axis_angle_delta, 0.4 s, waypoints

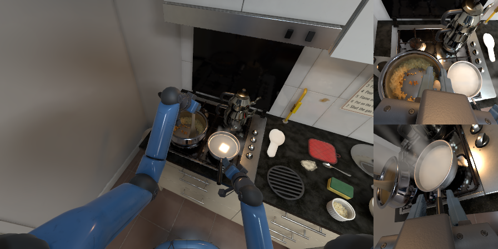R 463 -197 201, 82 8 -57, -32 -76 -56, 42. L 674 -45 366, 54 -44 -72, -64 -77 0, 14. Base. Head 0 50. Camera 107 0 911, 64 0 -77, 0 -100 0

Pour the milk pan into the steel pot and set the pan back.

right position: 0.0 0.0 0.0
left position: 4.1 -3.0 0.0; rotation: -0.97 0.16 -0.20 0.1; gripper: 0.0
base: 0.0 0.0 0.0
head: 0.2 -0.1
